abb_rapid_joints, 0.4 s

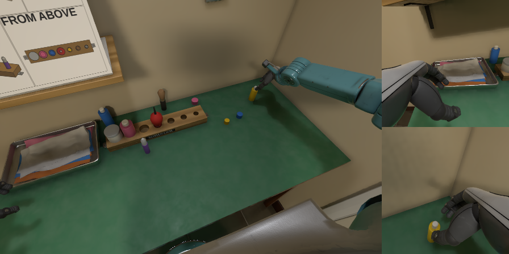R joints 59 61 -70 67 44 -35 92, 611 -523 859, 38 27 -88, 58 -82 0, 43, tips 15 18 124, 21 76 125, 4 76 125. L joints 54 94 -83 129 17 -29 115, 408 354 907, 21 -45 -87, -91 -42 0, 54, tips 15 -12 124, 21 -81 126, 4 -82 125. Torso joints 317. Base. Head -20 53. Camera 135 -26 1365, 57 -21 -80, -34 -94 0
T_ROB_R: MoveAbsJ [59.5,61.1,-70.3,67.0,44.1,-34.5,91.6], vmax, fine, tool0;
T_ROB_R: g_MoveTo 43.3;
T_ROB_R: Set_thumb [15.2,17.6,124.3];
T_ROB_R: Set_index [21.0,75.9,125.2];
T_ROB_R: Set_middle [3.9,76.0,125.3];
T_ROB_L: MoveAbsJ [54.1,94.4,-83.4,128.7,16.5,-29.2,114.8], vmax, fine, tool0;
T_ROB_L: g_MoveTo 54.3;
T_ROB_L: Set_thumb [15.0,-12.1,124.2];
T_ROB_L: Set_index [20.9,-81.1,125.7];
T_ROB_L: Set_middle [3.9,-81.7,125.3];
Set_torso [317.0];
Set_base [0.0,0.0,0.0];
Set_head [-20.1,52.7];

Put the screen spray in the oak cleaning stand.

T_ROB_R: g_MoveTo 43.4;
T_ROB_R: Set_thumb [15.3,17.5,124.3];
T_ROB_R: Set_index [21.0,76.0,125.2];
T_ROB_R: Set_middle [3.9,76.2,125.3];
T_ROB_L: MoveAbsJ [54.5,89.4,-82.1,128.1,15.4,-31.1,112.8], vmax, fine, tool0;
T_ROB_L: g_MoveTo 54.2;
T_ROB_L: Set_thumb [15.1,-11.8,124.2];
T_ROB_L: Set_index [20.8,-81.3,125.8];
T_ROB_L: Set_middle [4.0,-81.4,125.3];
Set_base [0.0,-0.1,0.0];
